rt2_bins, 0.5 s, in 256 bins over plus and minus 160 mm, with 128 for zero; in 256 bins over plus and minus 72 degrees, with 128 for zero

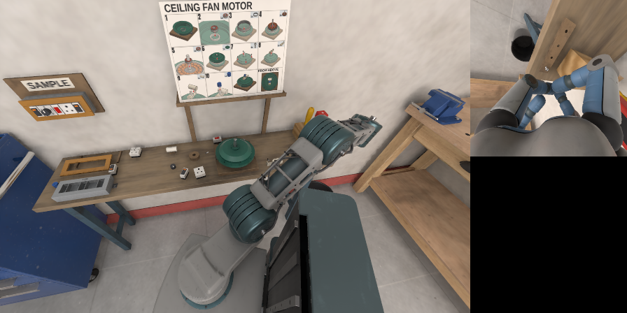R -349 -599 72, 3 -41 -91, 5 -91 41, 0, tips 0 10 144, 20 0 124, 0 24 157, -21 0 124. Base. Head -78 48. Camera -43 85 707, 14 -66 -74, -98 -21 0

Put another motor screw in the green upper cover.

0 128 128 124 128 128 128 255 128 128 128 128 128 128 128 130 127 128 128 128 128 128 128 128 128
